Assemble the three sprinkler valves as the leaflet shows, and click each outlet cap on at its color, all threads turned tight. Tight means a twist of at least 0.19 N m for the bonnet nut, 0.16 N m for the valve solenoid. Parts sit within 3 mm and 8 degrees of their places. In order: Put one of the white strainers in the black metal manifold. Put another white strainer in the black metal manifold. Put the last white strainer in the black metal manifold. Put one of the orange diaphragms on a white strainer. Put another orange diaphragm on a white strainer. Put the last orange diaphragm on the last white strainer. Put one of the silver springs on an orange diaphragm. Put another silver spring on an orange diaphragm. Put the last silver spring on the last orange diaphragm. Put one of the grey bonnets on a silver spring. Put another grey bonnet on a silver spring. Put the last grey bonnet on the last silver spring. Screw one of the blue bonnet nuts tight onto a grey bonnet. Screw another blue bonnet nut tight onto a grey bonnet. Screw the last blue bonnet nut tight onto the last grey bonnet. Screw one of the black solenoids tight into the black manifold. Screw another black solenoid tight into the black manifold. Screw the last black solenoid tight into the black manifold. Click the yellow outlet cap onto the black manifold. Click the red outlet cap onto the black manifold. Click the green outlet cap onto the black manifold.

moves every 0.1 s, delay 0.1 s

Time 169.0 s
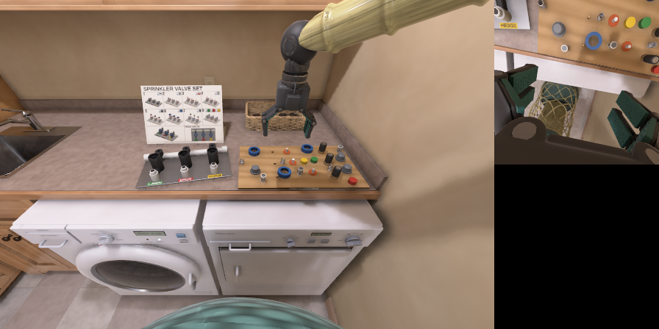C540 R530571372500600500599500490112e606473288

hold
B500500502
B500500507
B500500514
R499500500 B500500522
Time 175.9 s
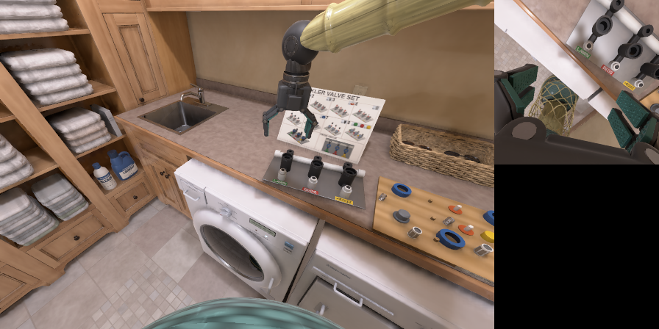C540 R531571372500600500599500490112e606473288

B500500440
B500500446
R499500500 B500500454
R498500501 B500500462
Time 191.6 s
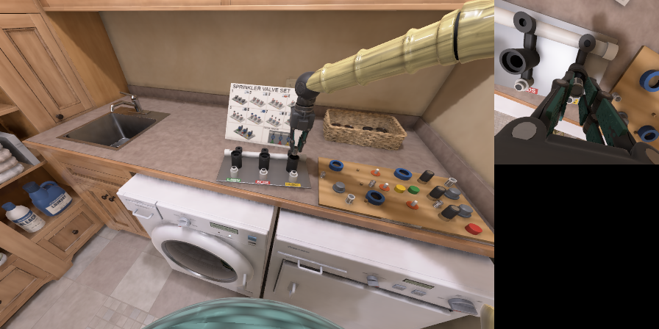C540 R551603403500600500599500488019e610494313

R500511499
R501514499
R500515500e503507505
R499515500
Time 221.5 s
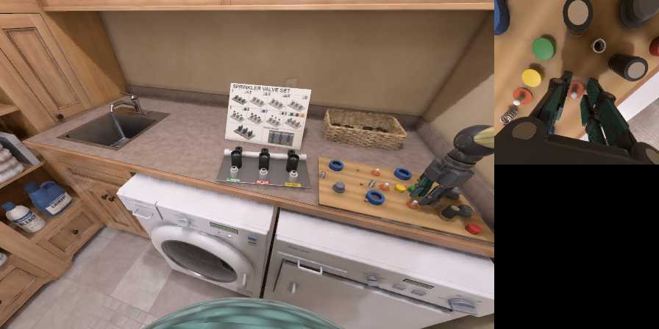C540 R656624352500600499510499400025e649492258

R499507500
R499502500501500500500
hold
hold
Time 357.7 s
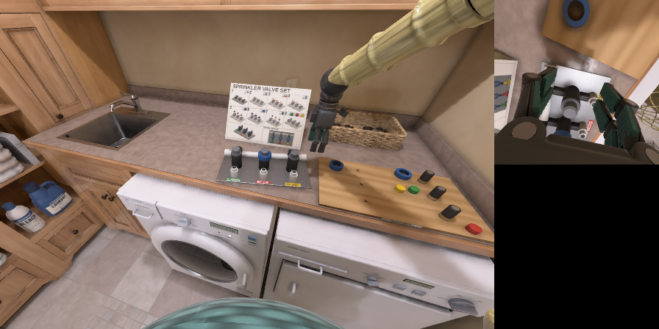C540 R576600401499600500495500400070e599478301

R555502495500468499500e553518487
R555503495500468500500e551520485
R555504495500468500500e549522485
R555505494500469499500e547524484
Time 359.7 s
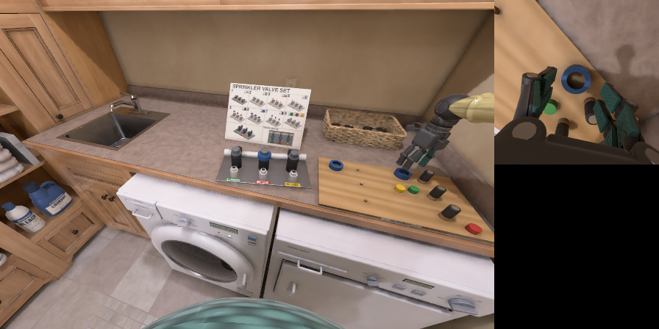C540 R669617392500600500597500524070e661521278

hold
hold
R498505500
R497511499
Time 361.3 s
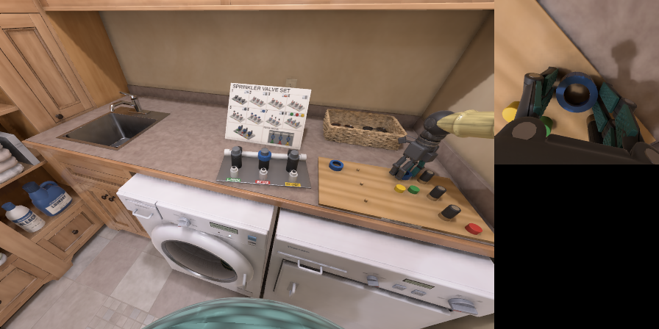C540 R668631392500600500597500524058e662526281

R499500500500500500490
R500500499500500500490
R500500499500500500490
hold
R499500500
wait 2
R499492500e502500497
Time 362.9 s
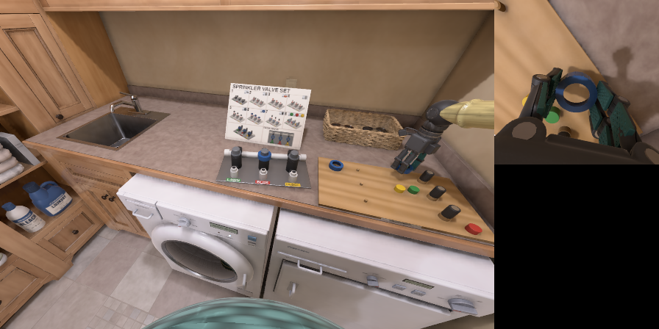C540 R662621392500600500594500534055e661522279

R448487504500476500500e492491507
R447487505500475500500e491491509
R446488505500474500500e490492511
R446488505500474501500e488492512
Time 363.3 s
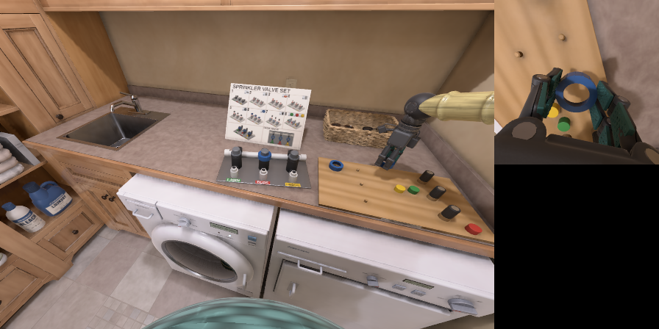C540 R641616394501600500577500564055e658518282

R446488505500474501500e487493514
R446488505500473501500e487494515
R446488505500472501500e486494516
R446488505500472501500e485494517
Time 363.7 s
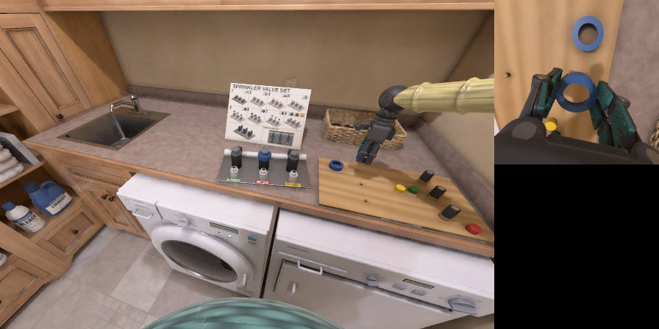C540 R618611397501600500545500589055e652514288

R446489504500471500500e485495518
R446491504500472500500e483496520
R445493504500473501500e482497521
R445494505500473501500e481498521
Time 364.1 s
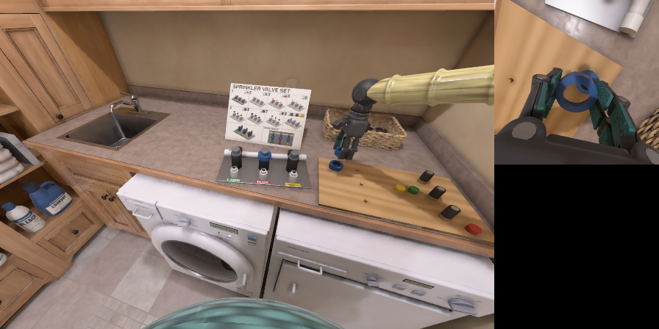C540 R592606399501600500499500600055e643512299

R446494505500474501500e479498522
R448495505500475501500e479499522
R450496504500476501500e479499521
R455498503500479501500e480501520
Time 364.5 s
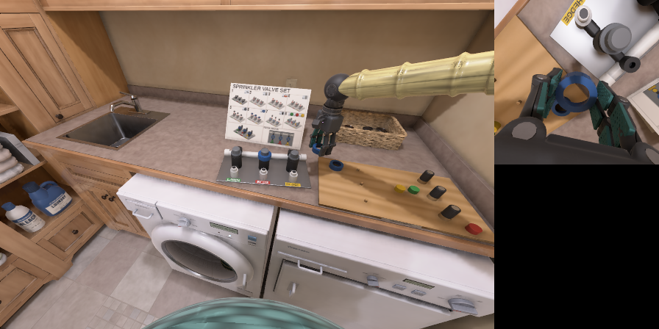C540 R569604401500600500461501592055e633511309

R461499503500482500500e482501517
R469500503500485500500e486502514
R477502502500488501500
R486503501500493501500
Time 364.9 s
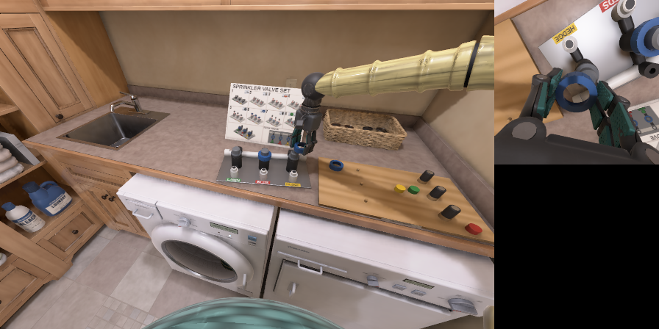C540 R555603403501600499440501580055e627511314

R493505500501497500500
R497503500
hold
hold
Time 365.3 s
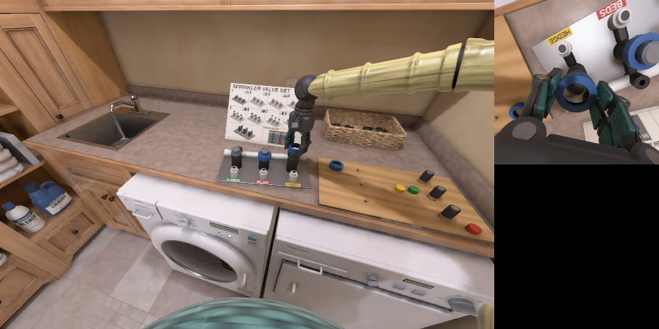C540 R550605403500600500435500576055e625512316

hold
R500504500
R500509500
R500513500
R501514500
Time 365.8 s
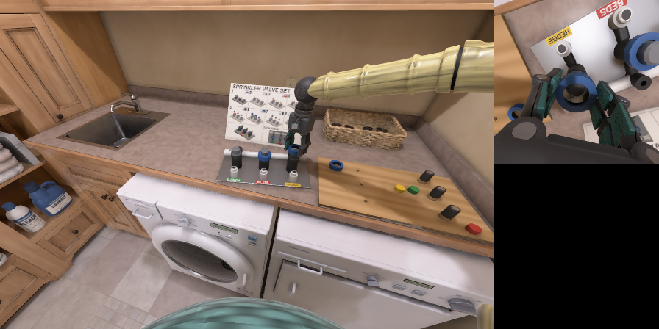C540 R551607403500600500435500576055e625512317

R500513500
R500512500
R499510500
R498507500
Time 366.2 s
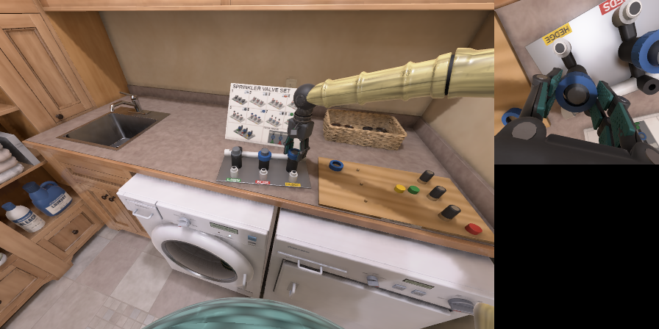C540 R551613403500600500435500576055e625514318

hold
R499503500500500500500
hold
hold
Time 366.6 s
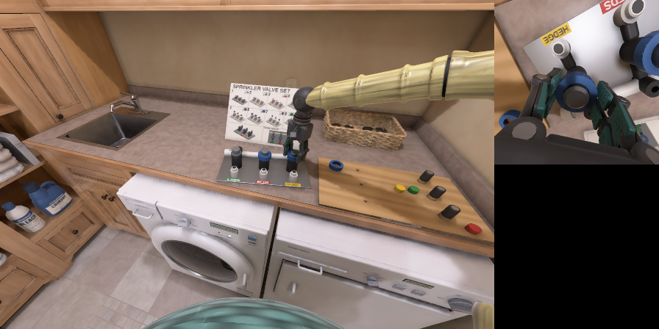C540 R551614403500600500435500576055e625514319

R500502500500511500500e500501500
R500502500500523500500
R500502500500536500500
R500502500500547500500e487484499
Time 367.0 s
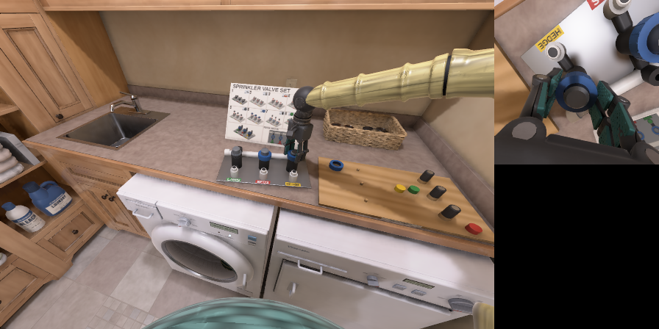C540 R551614403500600500454500589055e624513319

R500502500500552500500
R500502500500552500500
R500502500500552500500e481481498
R499502500499553500500
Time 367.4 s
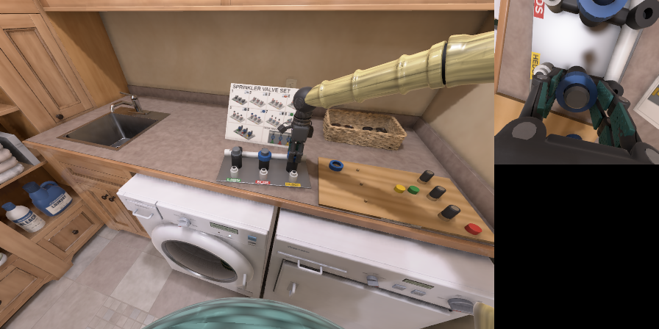C540 R551614403500600500527500596055e617505318

R499502500499553500500
R499502500499552500500e474480498
R499502500499552500500
R499502500499552500500e471482498
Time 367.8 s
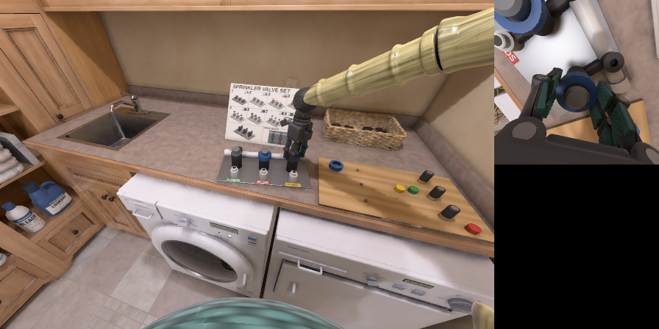C540 R551614404500600500587500549055e607496316

R499503500499553500500
R499503500499553500500e468483499
R499503500499552500500
R499503500499552500500
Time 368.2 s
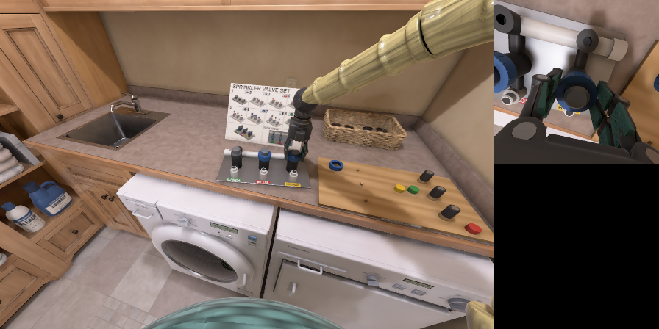C540 R551614404500600500593500464055e590486315

R499503500499552500500e461487499
R499503500499552499500e461489499
R499503500499552499500
R499503500499553499500
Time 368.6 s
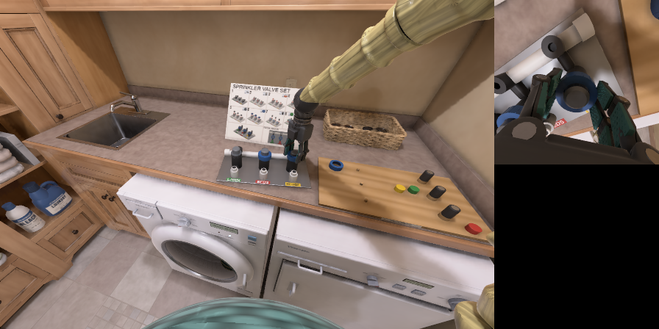C540 R551614404499600500550500413055e578481314

R498503500499553499500e456494500
R498503501499552499500
R498504501499552499500
R498504501499552499500e455501502
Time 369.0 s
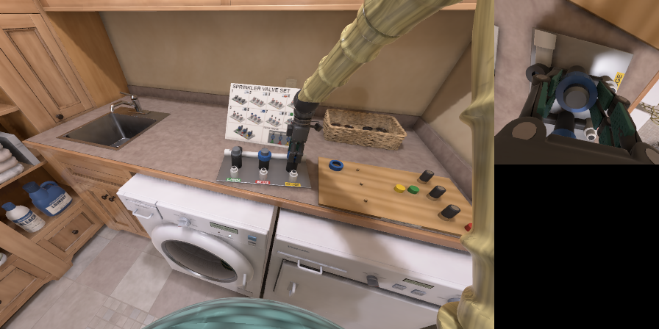C540 R551614404499600501474501403055e560478313

R498504501498552499500
R499504501499552500500
R499504501499550500500
R499504502499546500500e468509503
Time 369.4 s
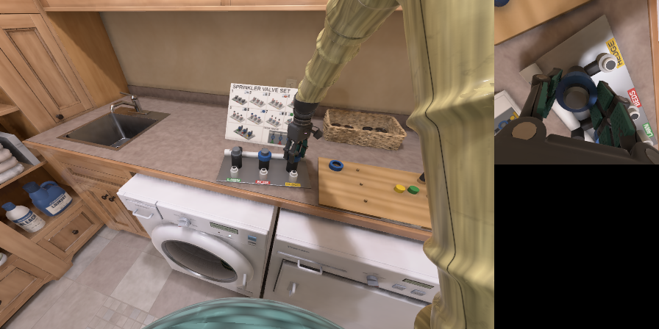C540 R551614403500600501410501457055e537479313

R499504502499539500500e482506503
R499504502500530500500e491504502
R499504502500518500500
R499504502500507500500
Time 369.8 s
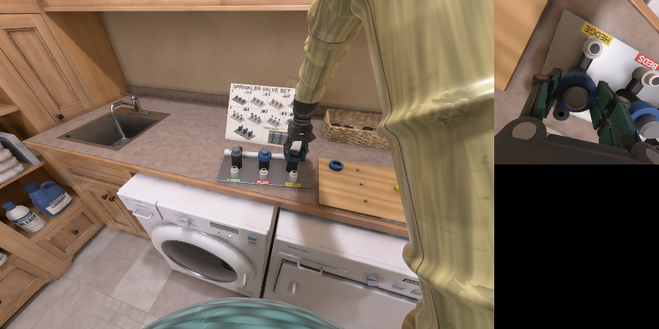C540 R551614403500600500400500501055e531480313

hold
hold
R499504502500500500511
hold
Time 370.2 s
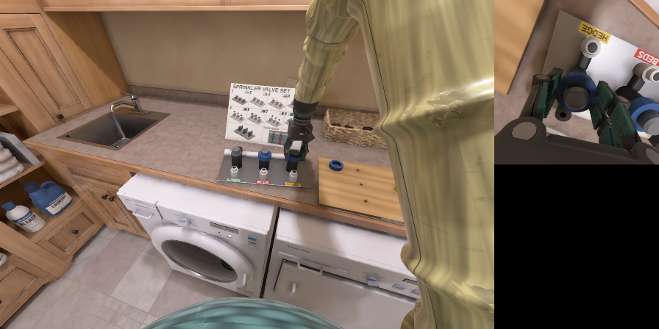C540 R551615404500600500400500502058e531481313

R499503501
hold
R500498498500497500500
R501499499500487500500
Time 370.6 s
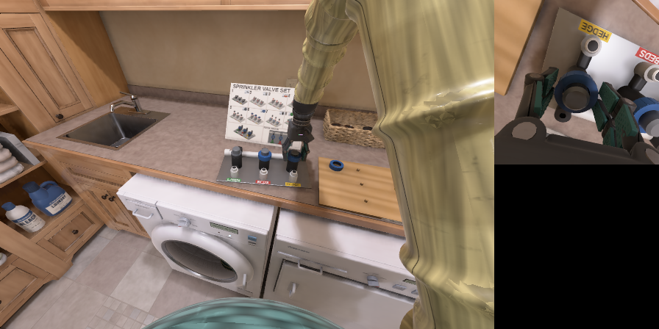C540 R551615404501600500400501502066e531481313

R500500500500475501500
R499500500500461501500
R500499500500452500500e540494501
R500499500500448500500
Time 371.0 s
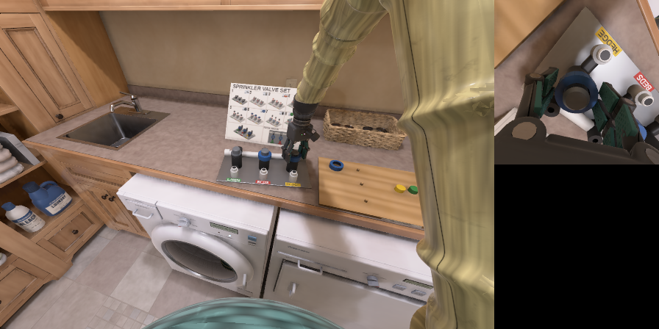C540 R551615403500600500414500449066e544479313

R500500500500448501500
R500500500500448501500e544501501
R500499500500448500500
R500499499500448500500e544505501
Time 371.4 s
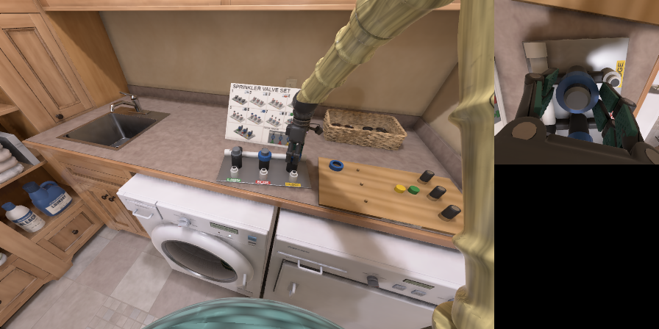C540 R551615403500600500476500403066e561479314

R499500499500448501500
R500500500500448501500
R500500500500448501500e541511503
R499499500500448501500
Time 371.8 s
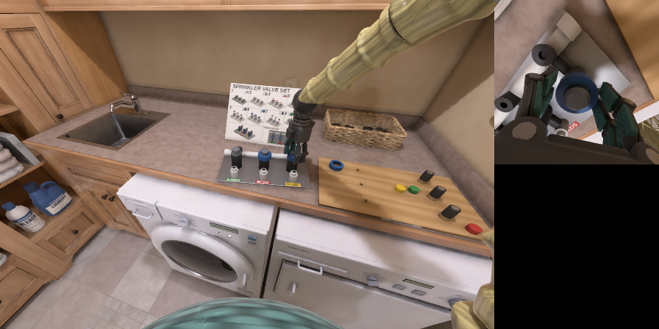C540 R551615403500600500543500410066e575481314

R500500499500448500500e540516503
R500500500500448500500
R500500500500448501500
R499500500500449501500e535520503
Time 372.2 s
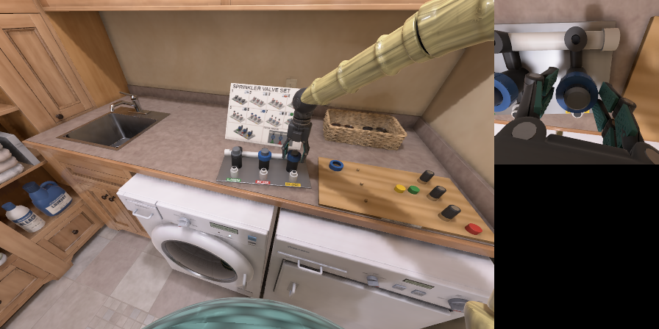C540 R551615403500600500595500467066e593488315

R499500499500448500500
R500500499500448500500e531521503
R500499500500448501500
R500500500500448501500
